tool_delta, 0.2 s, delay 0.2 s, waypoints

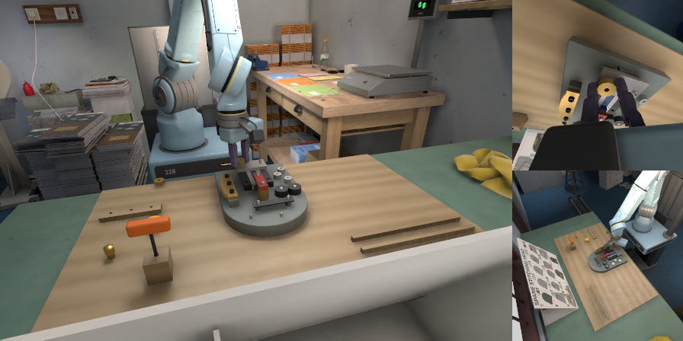R -57 273 607, 0 100 0, 69 0 73, 24. Camera 349, -2 44 90, 100 4 0

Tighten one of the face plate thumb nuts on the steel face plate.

R500501500500500500510
